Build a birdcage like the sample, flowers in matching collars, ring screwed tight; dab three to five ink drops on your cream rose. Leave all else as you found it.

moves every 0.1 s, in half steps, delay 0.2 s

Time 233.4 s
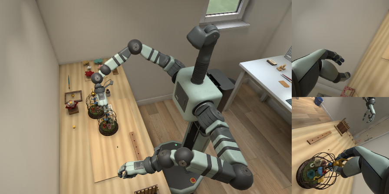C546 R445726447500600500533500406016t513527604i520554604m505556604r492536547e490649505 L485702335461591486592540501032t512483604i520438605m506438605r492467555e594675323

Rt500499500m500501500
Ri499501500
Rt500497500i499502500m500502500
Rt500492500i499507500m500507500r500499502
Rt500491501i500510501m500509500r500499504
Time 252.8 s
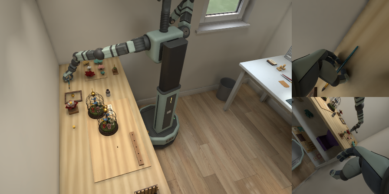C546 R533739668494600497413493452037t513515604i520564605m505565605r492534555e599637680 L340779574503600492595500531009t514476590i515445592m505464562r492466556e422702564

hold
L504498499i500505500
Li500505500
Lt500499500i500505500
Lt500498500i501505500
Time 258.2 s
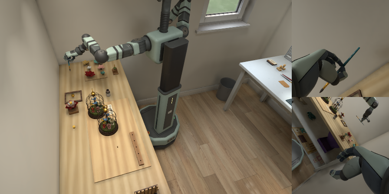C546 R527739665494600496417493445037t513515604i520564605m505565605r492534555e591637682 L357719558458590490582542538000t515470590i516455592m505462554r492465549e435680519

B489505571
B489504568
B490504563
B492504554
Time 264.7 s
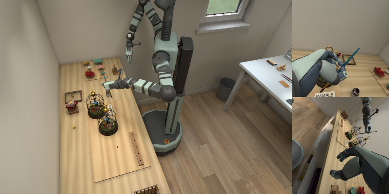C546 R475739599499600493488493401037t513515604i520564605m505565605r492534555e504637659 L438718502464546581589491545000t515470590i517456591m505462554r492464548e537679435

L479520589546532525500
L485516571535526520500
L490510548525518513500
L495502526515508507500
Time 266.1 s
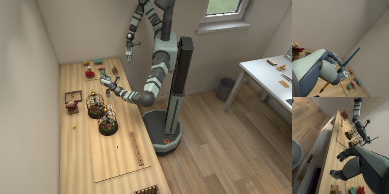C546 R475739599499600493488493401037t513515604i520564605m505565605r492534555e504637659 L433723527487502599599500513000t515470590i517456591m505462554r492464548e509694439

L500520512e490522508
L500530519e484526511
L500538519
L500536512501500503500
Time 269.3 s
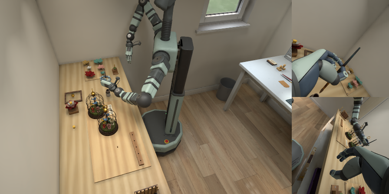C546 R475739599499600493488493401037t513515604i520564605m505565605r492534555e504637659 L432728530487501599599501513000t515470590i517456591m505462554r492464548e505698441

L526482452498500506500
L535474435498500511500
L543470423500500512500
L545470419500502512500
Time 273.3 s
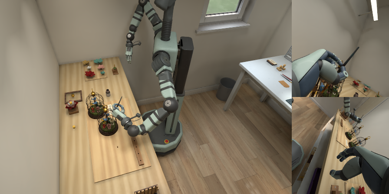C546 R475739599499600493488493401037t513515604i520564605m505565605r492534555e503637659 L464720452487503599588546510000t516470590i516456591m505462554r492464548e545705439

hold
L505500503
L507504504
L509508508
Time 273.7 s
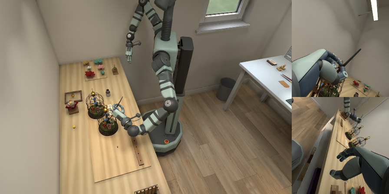C546 R475739599499600493488493401037t513515604i520564605m505565605r492534555e503637659 L463720452487504599588546510000t515470590i516455591m505462554r492464548e544705439

L512512510
L509514508
L504512505
L501510503
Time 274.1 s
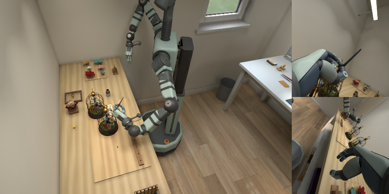C546 R475739599499600493488493401037t513515604i520564605m505565605r492534555e503637659 L465722453487504599588546510000t515470590i516455591m505462554r492464548e545706439

L499508502
hold
L502496501
L508488503
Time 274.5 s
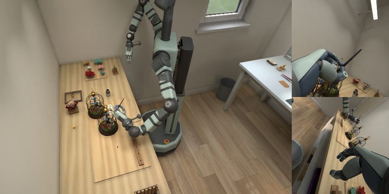C546 R475739599499600493488493401037t513515604i520564605m505565605r492534555e503637659 L465725454487504599588546510000t515470590i516455591m505462554r492464548e545708440

L511482505
L509484504
L507488504
L505492503
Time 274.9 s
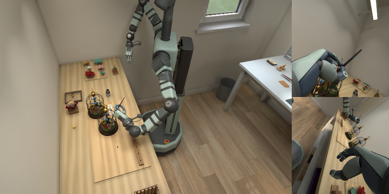C546 R475739599499600493488493401037t513515604i520564605m505565605r492534555e503637659 L466723454487504599588546510000t515470590i516455591m505462554r492464548e546706439

hold
hold
hold
L502504501
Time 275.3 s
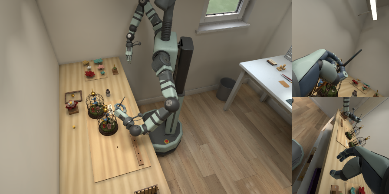C546 R475739599499600493488493401037t513515604i520564605m505565605r492534555e503637659 L466722454487504599588546510000t515470590i516455591m505462554r492464548e546704439

L501510498
L499512497
L498512499
L498510499
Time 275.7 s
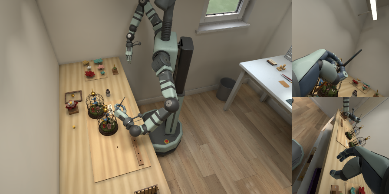C546 R475739599499600493488493401037t513515604i520564605m505565605r492534555e503637659 L466723454487504599588546510000t515470590i516455591m505462554r492464548e546706439

L498508499
hold
L503496502
L507490504
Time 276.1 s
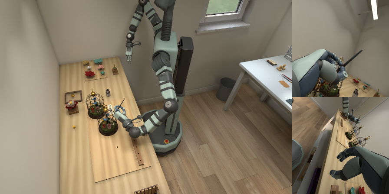C546 R475739599499600493488493401037t513515604i520564605m505565605r492534555e503637659 L465725453487504599588546510000t515470590i516455591m505462554r492464548e545709440

L510482507
L508482505
L507488504
hold
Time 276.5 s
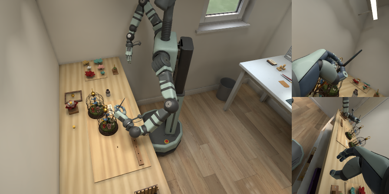C546 R475739599499600493488493401037t513515604i520564605m505565605r492534555e503637659 L466724453487504599588546510000t515470590i516455591m505462554r492464548e546707440

hold
hold
L504502505
L507506507
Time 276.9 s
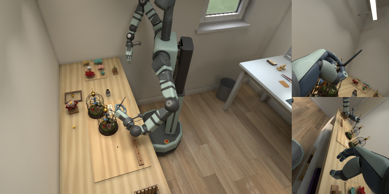C546 R475739599499600493488493401037t513515604i520564605m505565605r492534555e503637659 L467722454487504599588546510000t515470590i516455591m505462554r492464548e546705439

L505510508
L503510507
L501508503
L497508501
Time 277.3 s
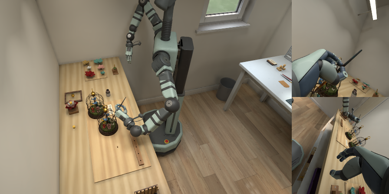C546 R475739599499600493488493401037t513515604i520564605m505565605r492534555e503637659 L467724455487504599588546510000t515470590i516455591m505462554r492464548e547706439

hold
L503496502
L509488504
L511482505
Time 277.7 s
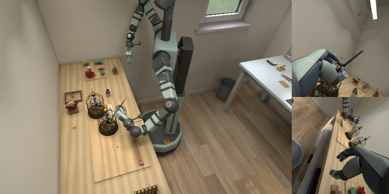C546 R475739599499600493488493401037t513515604i520564605m505565605r492534555e503637659 L466726455487504599588546510000t514470590i516455591m505462554r492464548e546707440

L508484505
L507488504
hold
hold
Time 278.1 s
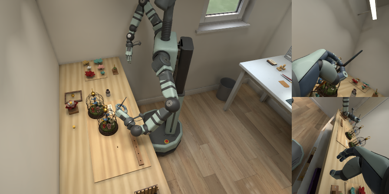C546 R475739599499600493488493401037t513515604i520564605m505565605r492534555e503637659 L468723455487504599588546510000t515470590i516455591m505462554r492464548e547704439

hold
L499500502
L494502501
L490504501
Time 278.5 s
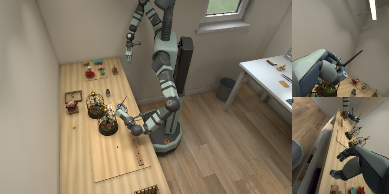C546 R475739599499600493488493401037t513515604i520564605m505565605r492534555e503637659 L468723455487504599588546510000t515470590i516455591m505462554r492464548e547704439

L486506500
L488508500
L493510500
L497508501
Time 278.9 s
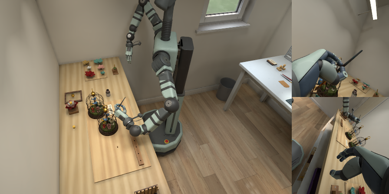C546 R475739599499600493488493401037t513515604i520564605m505565605r492534555e503637659 L466724455487503599588546510000t515470590i516455591m505462554r492464548e546706439

L502504501t501496499
L503498502
L505492503
L509486504
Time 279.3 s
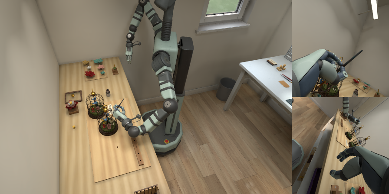C546 R475739599499600493488493401037t513515604i520564605m505565605r492534555e503637659 L464726455487504599588546510000t515470590i516455591m505462554r492464548e545708440

L511482505
L508484505
L507488504
hold
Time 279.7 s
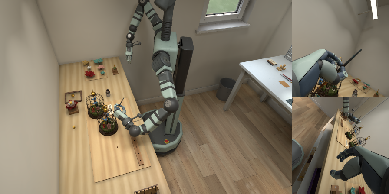C546 R475739599499600493488493401037t513515604i520564605m505565605r492534555e503637659 L465724455487504599588546510000t515470590i516455592m505462554r492464548e546705439

hold
hold
L499502497
L496508495
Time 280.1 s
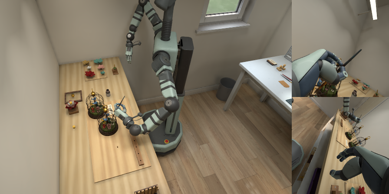C546 R475739599499600493488493401037t513515604i520564605m505565605r492534555e503637659 L466722455487504599588546510000t515470590i516455592m505462554r492464548e546704439

L496510495
L495510497
L497508498
L500504500
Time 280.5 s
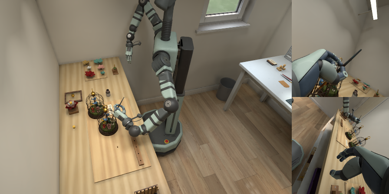C546 R475739599499600493488493401037t513515604i520564605m505565605r492534555e503637659 L465724454487504599588546510000t515470590i516455592m505462554r492464548e545707439

L505496503
L507488504
L509482504
L511478505
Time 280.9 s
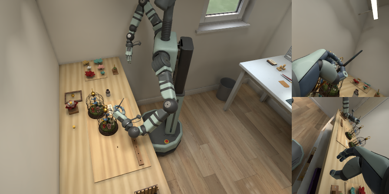C546 R475739599499600493488493401037t513515604i520564605m505565605r492534555e503637659 L464725454487504599588546510000t515470590i516455592m505462554r492464548e545708440

L510482507
L508488505
hold
hold
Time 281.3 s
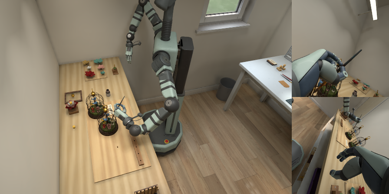C546 R475739599499600493488493401037t513515604i520564605m505565605r492534555e503637659 L466722454487504599588546510000t515470590i516455592m505462554r492464548e546704439

hold
L505492503
L508484505
L515472507
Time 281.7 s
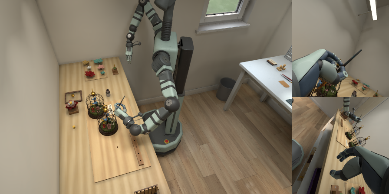C546 R475739599499600493488493401037t513515604i520564605m505565605r492534555e503637659 L466721455487504599588546510000t515470590i516455592m505462554r492464548e546703439

L521464509
L523456512
L525452513e526456500
L526452515e536460504
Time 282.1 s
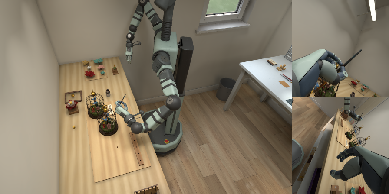C546 R475739599499600493488493401037t513515604i520564605m505565605r492534555e503637659 L469716456487504599588546510000t515470590i516455592m505462554r492464548e548698438

L530452517e536456504
L540452530e541446507
L551454543499500502500
L555458547
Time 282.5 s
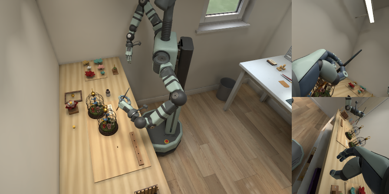C546 R475739599499600493488493401037t513515604i520564605m505565605r492534555e504637659 L474706459487503599588546510000t515470590i516455592m505462554r492464548e555687438

L551466543
L530480527
hold
hold
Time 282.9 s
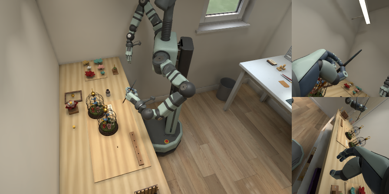C546 R475739599499600493488493401037t513515604i520564605m505565605r492534555e504637659 L485698467487504599588547510000t515470590i516455592m505462554r492464548e565675442

hold
hold
hold
L505498503
